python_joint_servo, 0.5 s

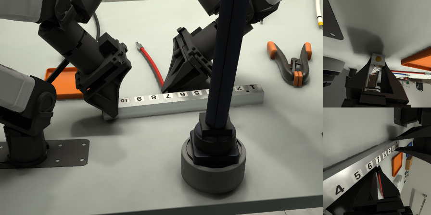R joints 48 15 134 -9 53 53, 212 59 19, -9 78 -62, -10 61 79, 10. L joints 33 -45 160 38 62 -42, 165 166 17, 8 -62 -78, 99 13 0, 30. Camera -638 103 578, 82 -3 -58, -4 -100 -1
right.servo_j([0.830, 0.260, 2.335, -0.149, 0.930, 0.925])
right.gripper.move(0.010)
left.servo_j([0.582, -0.793, 2.790, 0.664, 1.082, -0.736])
left.gripper.move(0.030)

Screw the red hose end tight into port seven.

right.servo_j([1.060, 0.524, 1.560, 0.963, 1.507, 0.924])
right.gripper.move(0.005)
left.gripper.move(0.020)
